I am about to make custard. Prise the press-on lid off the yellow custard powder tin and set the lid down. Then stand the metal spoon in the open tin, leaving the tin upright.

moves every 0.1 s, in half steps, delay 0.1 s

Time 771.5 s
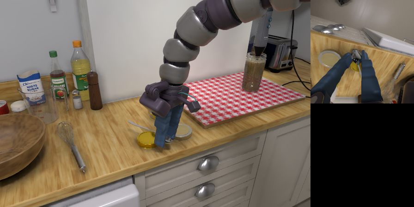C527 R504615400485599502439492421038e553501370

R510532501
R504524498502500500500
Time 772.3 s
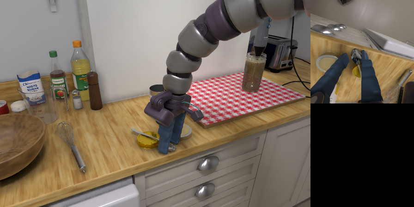C527 R506623400486599501440493420050e553505373

R502498498
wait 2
R502490498
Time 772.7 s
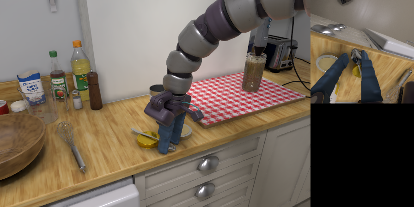C527 R506623400486599502440493420050e553505373

R500480498
R498462496
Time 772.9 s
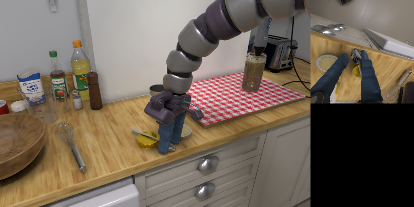C527 R506622400486599501440493420050e553505373

R496448496502500500495
R486444505
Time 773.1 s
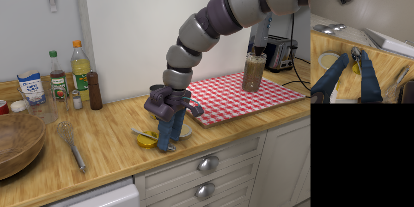C527 R505618400486599502440493421050e554503372

R476448517502500500500
R459462530502500502500
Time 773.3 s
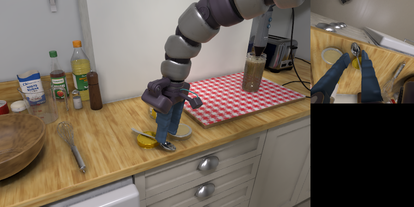C527 R503611401486599503440494421045e554499371

R442472544504500504500
R435482551506500503500
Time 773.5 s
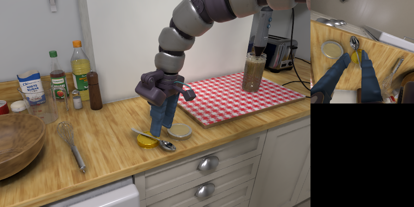C527 R498608405485599503440494421045e552499371

R431484553508500503500
R435486551509500505500
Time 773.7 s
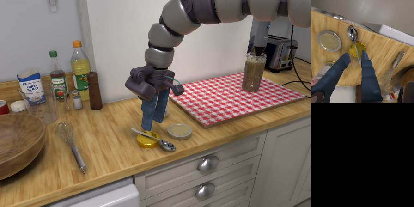C527 R490606411485599505440495420045e547504373

R443490548509500507500
R458492537
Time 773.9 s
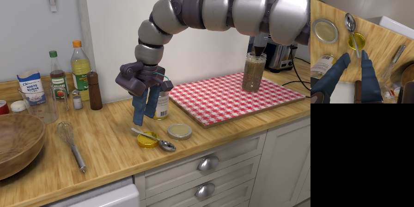C527 R483604416484598507440496420045e542510375

R474494523
R489498509
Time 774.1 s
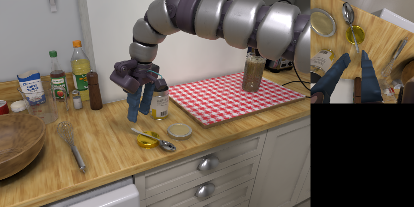C527 R480604419483598509440496420045e539516377

hold
hold
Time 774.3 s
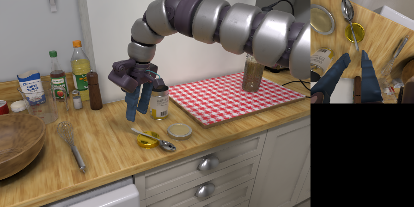C527 R478604421482598509440496420045e538519377

hold
hold
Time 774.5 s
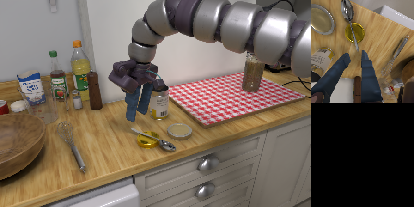C527 R478604421482598509440496420045e538519377

hold
hold
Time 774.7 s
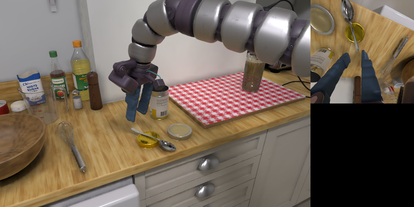C527 R478604421482598509440496420045e538518377

R502494498
hold
hold
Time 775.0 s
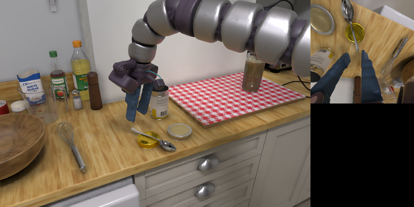C527 R478604421482598509440496420045e538518377

hold
R502508498500500500495
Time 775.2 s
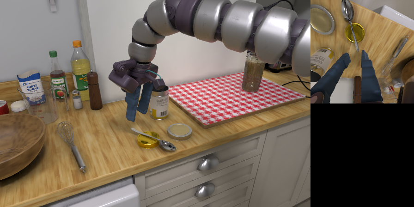C527 R478604421482598510440496420045e538518377

R502520500
R504538504
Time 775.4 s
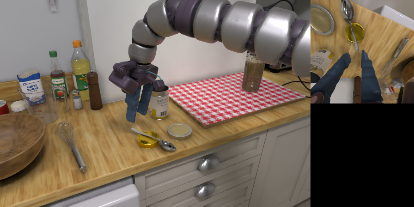C527 R478605421482598509440496420040e538519377

R505550508502498502500
R505552508
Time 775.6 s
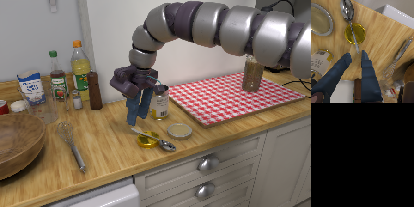C527 R478610421482598509440496420040e538521378

R506544503
R504534502
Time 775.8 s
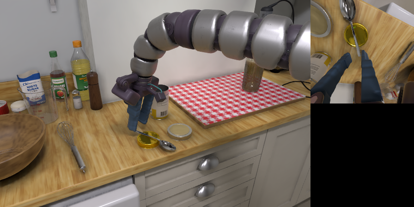C527 R479616422481598509441496420040e538524379

R504526502
R504518500500500500500
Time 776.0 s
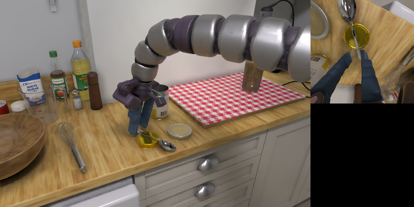C527 R479620423481598510441497420040e538526379

R504512498
R502504498
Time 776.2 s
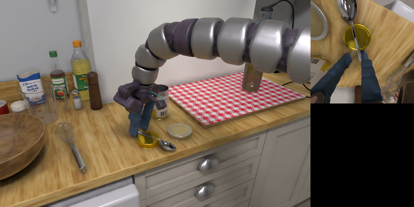C527 R479622423481598510441496420040e538527380

hold
R502496498500500500460
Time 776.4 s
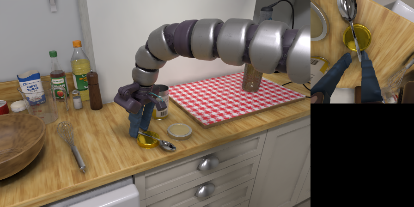C527 R479622423481598510441496420040e538528380

hold
hold
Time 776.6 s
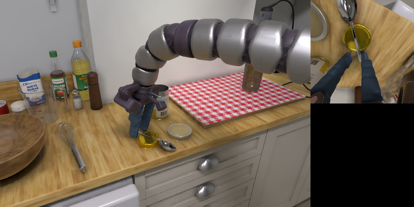C527 R479623423481598509441496420039e538528380

hold
hold
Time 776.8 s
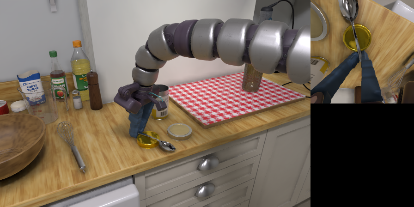C527 R480623423481598509441496420012e538528380

hold
R500494498
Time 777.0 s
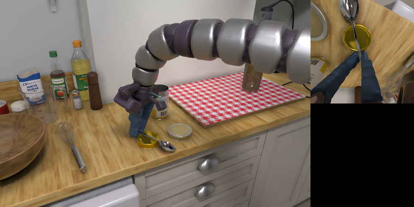C527 R480623423481598509441496420011e538528380

R500488498
R502478498
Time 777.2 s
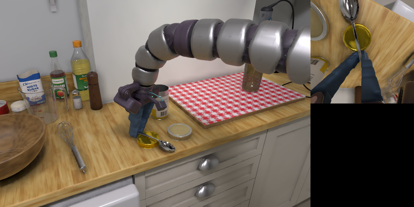C527 R479622423481598509441496420011e538528380

R502462498
R502452498
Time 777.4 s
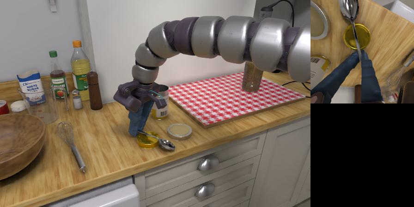C527 R479620423481598510441496420011e538526380

R502458498
R502472498
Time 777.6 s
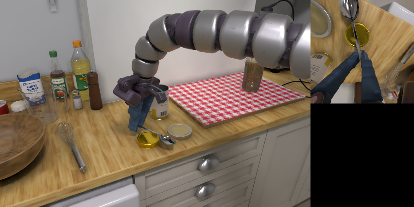C527 R479615423481598510441496420011e539524379

R500484500
hold
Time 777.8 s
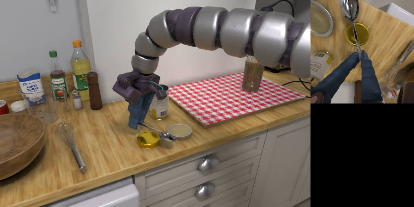C527 R480613423481598509441496420011e539522379

hold
hold
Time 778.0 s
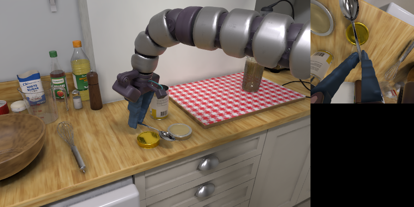C527 R479612423481598510441496420011e539523379

R502484496502500502500
R502468498504502504500
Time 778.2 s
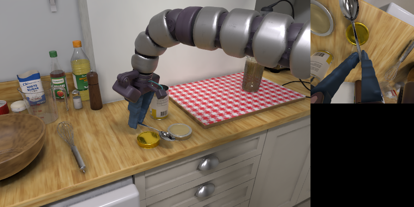C527 R479613423481598510441496420011e539522379

R500442500507504507500
R500424498509506509500
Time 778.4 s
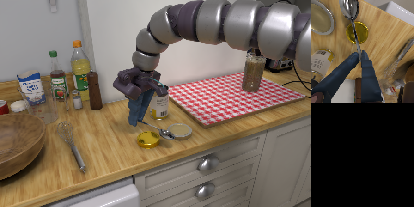C527 R479610423479597511440497420011e540518378

R498404500513508511500
R500396500515508510500
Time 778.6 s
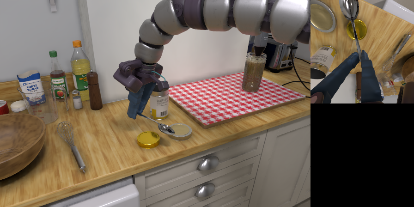C527 R479602423476596515439497421011e543510376

R498390502516506514500
R501394508516506516500
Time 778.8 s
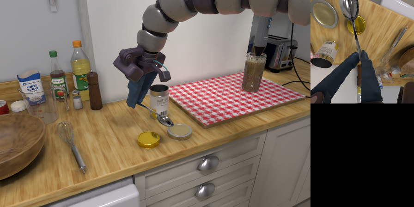C527 R479589424471593524436499423011e546501372

R509402525520508520500
R512412543525508524500
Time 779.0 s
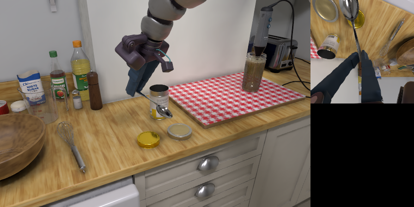C527 R479578425465588531434500425011e551492368

R521428562531506529500
R528436576536506535500
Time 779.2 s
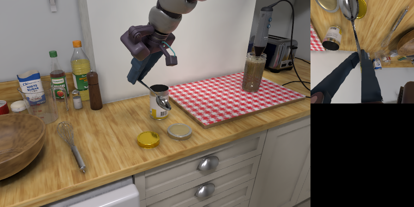C527 R480569431457581541432501427011e557486366

R533442581538506538500
R533440583538504540500
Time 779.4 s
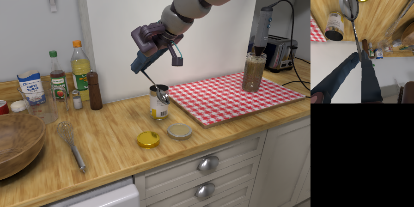C527 R483563440448568552430502429011e563483365

R533442585540504540500
R537440587541506542500e505552506
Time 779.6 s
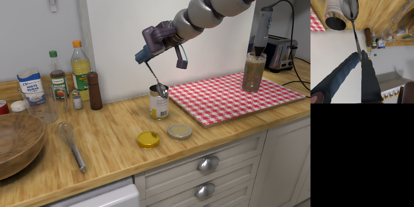C527 R487558450441552561429501430011e567484365

R536448579538506538500e498562518
R535450571536506535500e499562528
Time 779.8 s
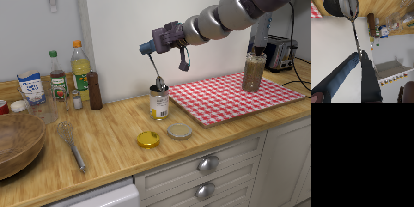C527 R490552459436534569427500432011e568488365

R527462549527504525500
R519476530518504516500
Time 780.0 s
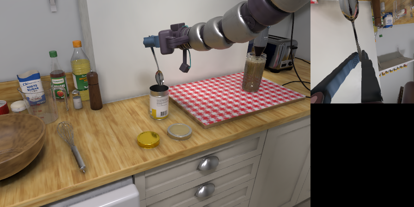C527 R493547466434519573426500433011e569494368

R509488511511502509500
hold
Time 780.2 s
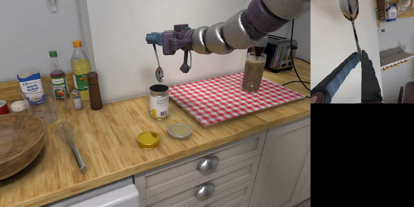C527 R494545469434512574425500433011e569498370

R502498498
hold
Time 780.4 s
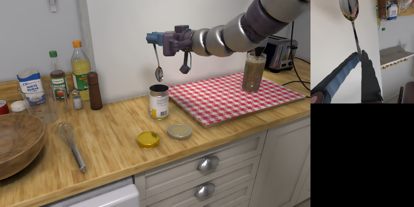C527 R495545469434510574425500433011e569499371

hold
R502496498
R502500498
R502512498
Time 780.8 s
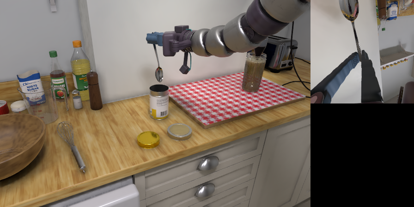C527 R495545469434510574425500433011e569499371

R502530496
R502550496
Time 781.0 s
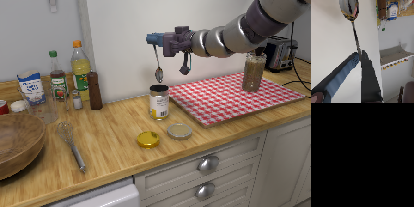C527 R495547469434510574425500433011e568500371

R502564496500500500500
R504568496
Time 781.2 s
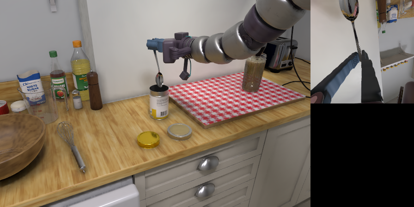C527 R495553469434511574425500433011e567504372

R503574494
R503574494
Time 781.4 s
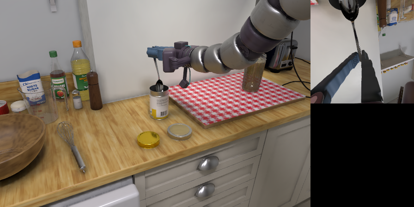C527 R495560469434510574425500433011e566509374

R502562496
R504554496
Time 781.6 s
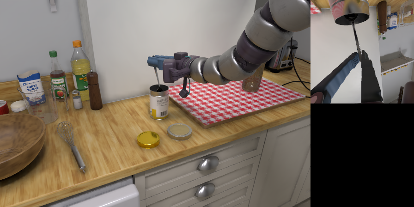C527 R495569469434510574425500433011e564515376

R504540496
R503528494
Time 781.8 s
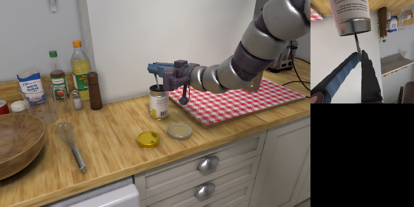C527 R495576469434510574425500433011e563520378

R501522494
R502516496
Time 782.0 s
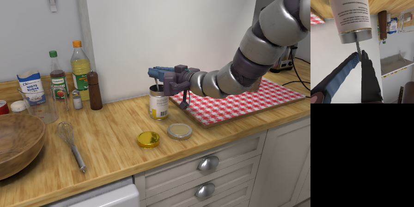C527 R495578468434510574425500433011e563523378

R502508498500500500521
hold
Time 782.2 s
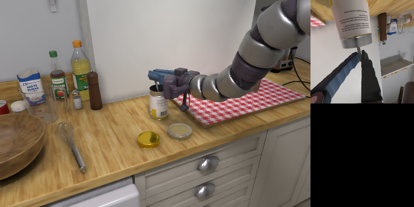C527 R495581468434510574425500433011e563525379

hold
hold
